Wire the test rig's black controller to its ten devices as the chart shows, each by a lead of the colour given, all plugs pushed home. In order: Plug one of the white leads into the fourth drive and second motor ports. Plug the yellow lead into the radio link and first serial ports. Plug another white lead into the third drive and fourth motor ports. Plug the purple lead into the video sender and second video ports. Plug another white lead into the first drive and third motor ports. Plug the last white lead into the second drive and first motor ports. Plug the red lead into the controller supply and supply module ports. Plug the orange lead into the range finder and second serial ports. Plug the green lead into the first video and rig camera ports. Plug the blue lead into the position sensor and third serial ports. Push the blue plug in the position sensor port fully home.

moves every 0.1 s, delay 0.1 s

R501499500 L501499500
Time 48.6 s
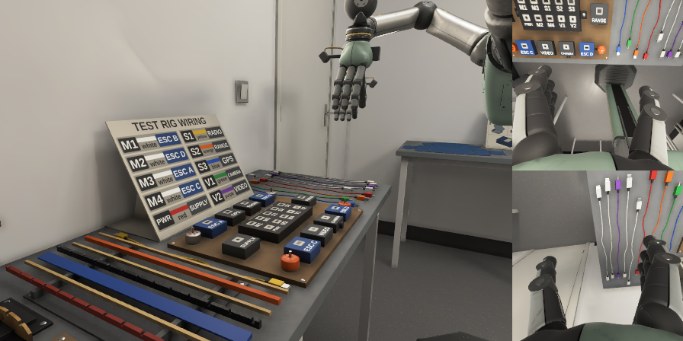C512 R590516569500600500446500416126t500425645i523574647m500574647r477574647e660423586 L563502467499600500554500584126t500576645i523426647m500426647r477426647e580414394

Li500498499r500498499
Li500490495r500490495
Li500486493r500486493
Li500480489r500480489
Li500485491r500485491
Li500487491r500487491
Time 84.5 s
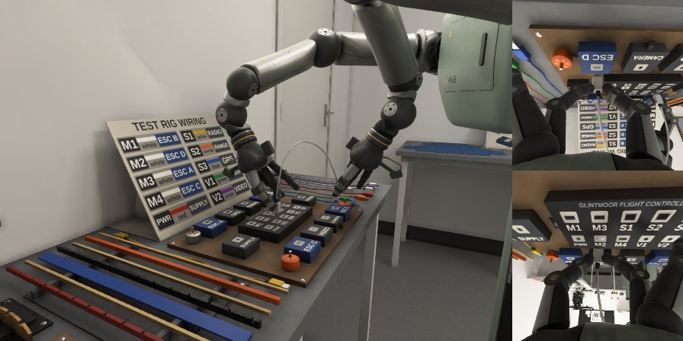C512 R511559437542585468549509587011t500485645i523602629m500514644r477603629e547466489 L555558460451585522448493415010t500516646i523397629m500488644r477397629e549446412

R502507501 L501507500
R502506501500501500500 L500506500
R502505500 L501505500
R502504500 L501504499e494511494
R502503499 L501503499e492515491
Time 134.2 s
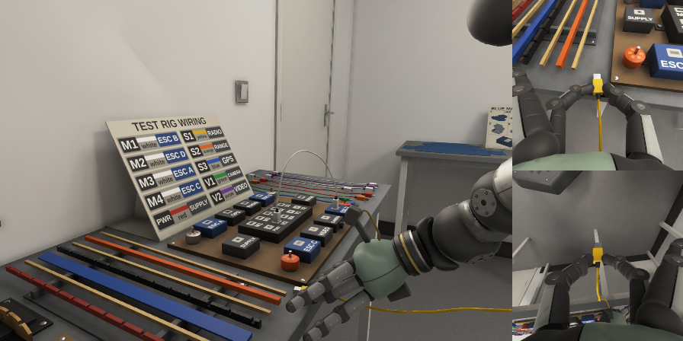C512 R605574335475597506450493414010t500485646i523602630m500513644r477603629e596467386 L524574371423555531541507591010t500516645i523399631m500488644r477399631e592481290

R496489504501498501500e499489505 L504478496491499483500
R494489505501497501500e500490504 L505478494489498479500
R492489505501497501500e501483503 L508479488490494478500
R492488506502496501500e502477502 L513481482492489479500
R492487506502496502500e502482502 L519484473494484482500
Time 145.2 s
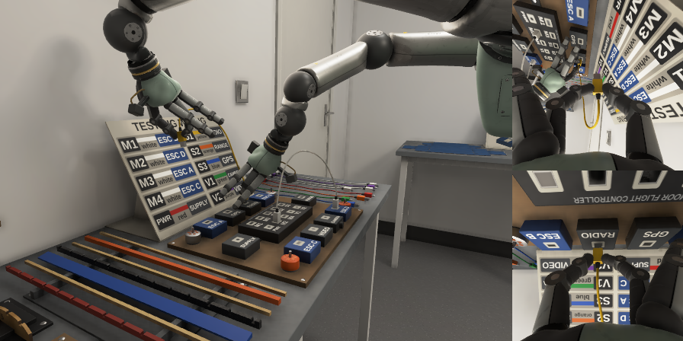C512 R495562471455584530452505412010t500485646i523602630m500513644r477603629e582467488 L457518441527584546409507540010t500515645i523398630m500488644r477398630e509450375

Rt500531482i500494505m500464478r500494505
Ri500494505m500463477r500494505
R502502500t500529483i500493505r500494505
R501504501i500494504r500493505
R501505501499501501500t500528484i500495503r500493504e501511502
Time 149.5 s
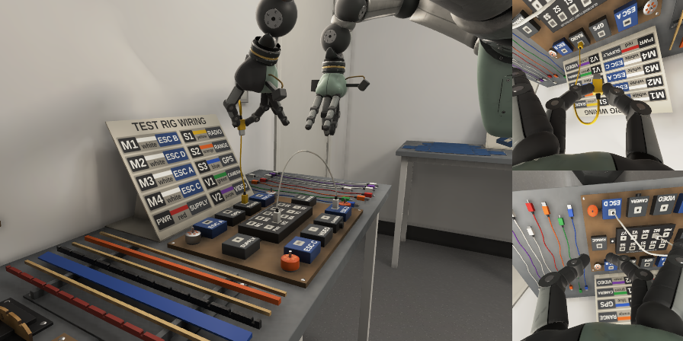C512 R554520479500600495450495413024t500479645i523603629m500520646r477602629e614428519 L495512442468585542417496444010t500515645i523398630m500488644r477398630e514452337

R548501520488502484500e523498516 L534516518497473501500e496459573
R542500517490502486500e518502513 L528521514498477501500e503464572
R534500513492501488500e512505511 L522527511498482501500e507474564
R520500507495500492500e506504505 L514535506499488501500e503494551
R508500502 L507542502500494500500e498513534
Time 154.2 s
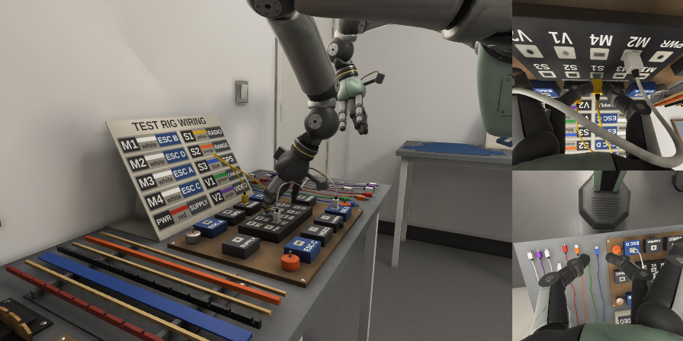C512 R577520488526594476447493416024t500479645i523603629m500520646r477602629e626429529 L509562449451585521451493413010t500514645i523401633m500486644r477401633e509457386

L501506499501499499500i500505504r500505504
L501507500501499499500i500503502r500503502
L500508500501499499500i500501501r500501501
L500509500501499499500i500501501r500501501
L500510500501499499500i500502501r500502501
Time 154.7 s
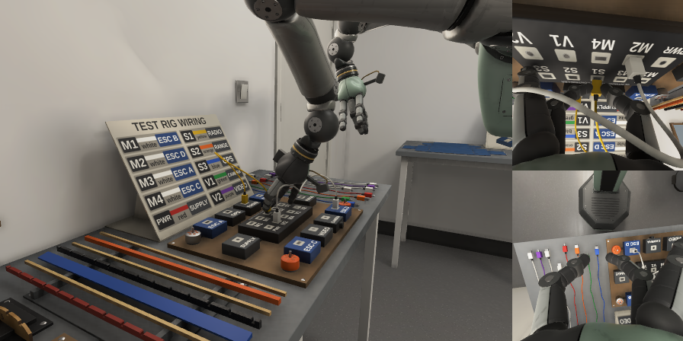C512 R577520488526594476447493416024t500479645i523603629m500520646r477602629e626429529 L509564449452585522453496412009t500513644i523410639m500486644r477410639e508458385

L499511500501499499500
L499510501
hold
hold
hold
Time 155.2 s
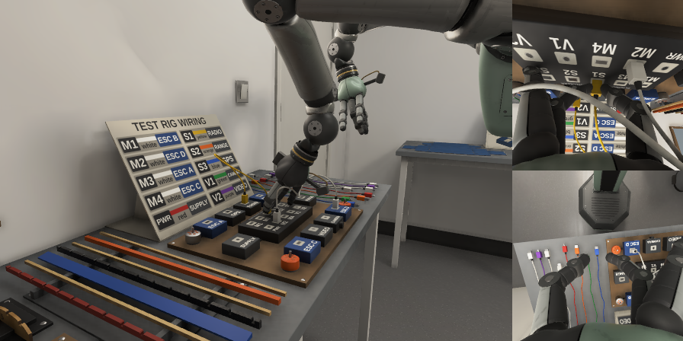C512 R577520487526594476447493416024t500479645i523603629m500520646r477602629e626429529 L509565449453585524453499412009t500513644i523411640m500486644r477416643e508460384

hold
R494500502500491501500 L499505501t500476487i500504502m500534481r500494496
R488499505500481501500 L499503501t500488494i500496497m500520492r500493495
R483499507500473501500 L499502501t500503500i500491494m500501501r500487491
R481499508500468501500 L499500500t500508501i500487490m500494503r500481485
R480498508500465501500e473483461 L500499500t500508501i500487490m500493503r500483487
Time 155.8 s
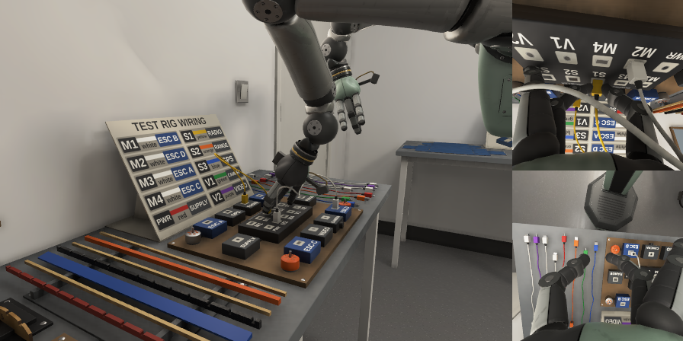C512 R572520490530594482470492405024t500479645i523603629m500520646r477602629e619426522 L509565449453585523453498412011t500515644i523411640m500486644r477413641e508460383

R480498509500463502500e475484459 L502497499t500508501m500493502r500489491
R481498509500462502500 L505492497t500503500i500493494m500497500
R481498509500462502500 L508486496t500501500i500497497m500500499e502490503
R481499509500463502500 L510478495r500499499e503483501
R481499510499463502500 L511471495m500501500
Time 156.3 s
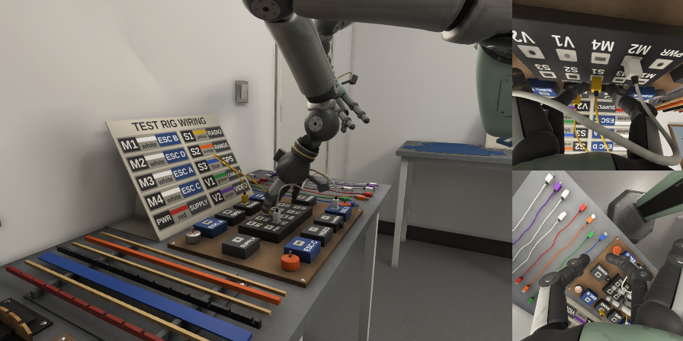C512 R561520495532595504537491408024t500479645i523603629m500520646r477602629e607418502 L510562449453585523454498411025t500522645i523398630m500479647r477397629e508457384

R481499510499462502500e492498484 L510462496
R480499510499463502500e494501492 L507455497t500499500
R481499510499462502500e496503498 L504449498
R481499511498462501500e498505503 L503447500499499499500e514456488
R481499511498463501500e499505506 L505450501498499497500e517457488
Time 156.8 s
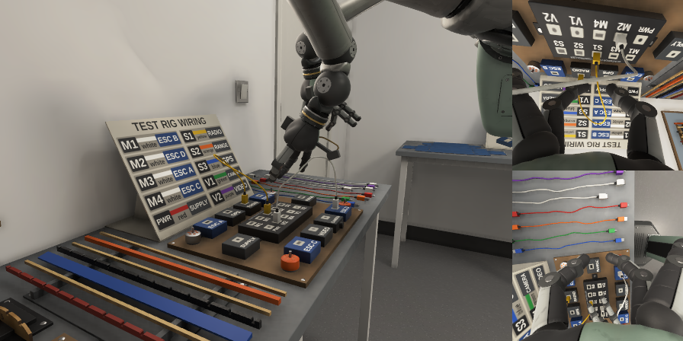C512 R548519502518596522592492461024t500479645i523603629m500520646r477602629e604417495 L514538446453585523454498411024t500522645i523398629m500480646r477397629e513437378

R481499511498463501500e500506510 L510457503497499494500e517463489
R481498511498462501500e502506512 L517469503495499488500e515471493
R481498511499462500500e502507515 L523478505493498483500e511483499
R481499511499462500500e502510517 L529488506491498478500e503496505
R480499511498463500500e503508515 L533496507490497475500e499504511
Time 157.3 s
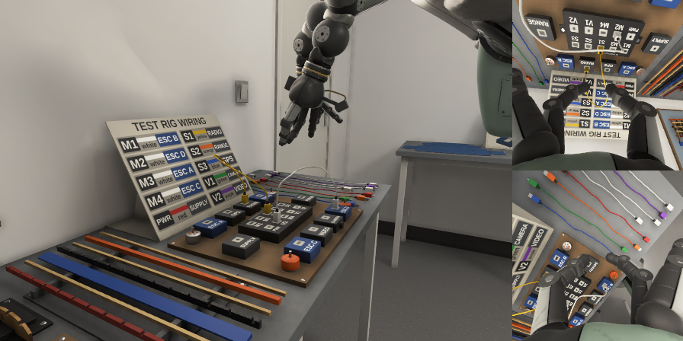C512 R538519508502597526597492523024t500479645i523603629m500520646r477602629e605419500 L521521447467593516455499411024t500521645i523398629m500480646r477397629e519424374

R481499511498463500500e503508514 L535500508490497473500
R481498511499463500500e502511515 L536500508491496473500
R481498511499463499500e501511513 L536500506491496473500
R483499511499465499500e499512511 L536500506491496473500
R485498508499470500500e498511509 L534501506492496473500
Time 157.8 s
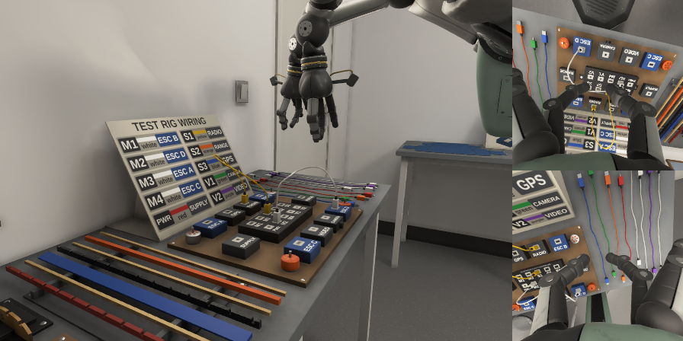C512 R526519514487597519559492580024t500479645i523603629m500520646r477602629e606424507 L540520450514599498462503408024t500521645i523398629m500480646r477397629e518428380

R489499506499477500500e497509505 L532501506493496474500
R494499503500487500500 L528501504494497478500
R499499501 L523501503495498483500
L513500501497499491500
L505499500499499497500
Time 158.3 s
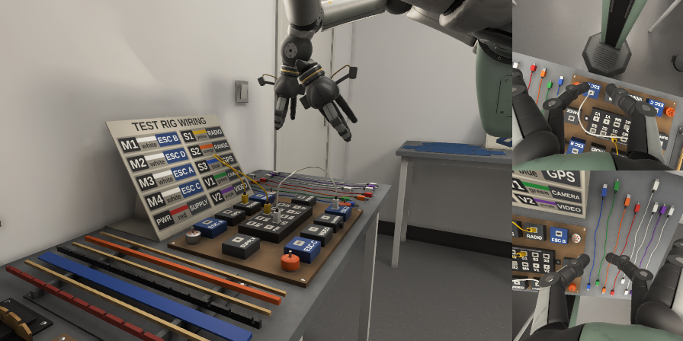C512 R520519517483598513528492596024t500479645i523603629m500520646r477602629e606427510 L556520453554583488469506405024t500521645i523398629m500480646r477397629e513439386

hold
hold
hold
hold
L501501500
hold
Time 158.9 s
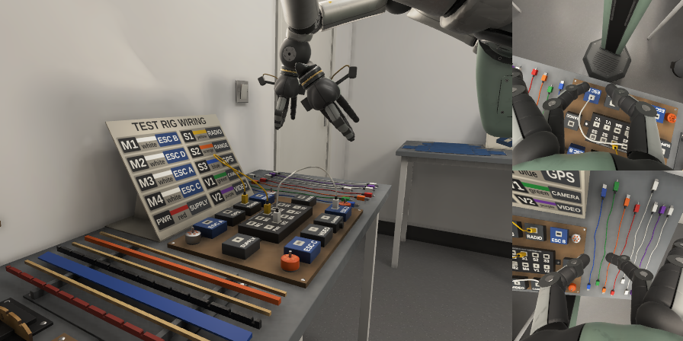C512 R520518517482598513528492596024t500479645i523603629m500520646r477602629e606427510 L557520453557581487470506405024t500521645i523398629m500480646r477397629e513440387

L502500499
hold
hold
hold
B501497498
B505490494
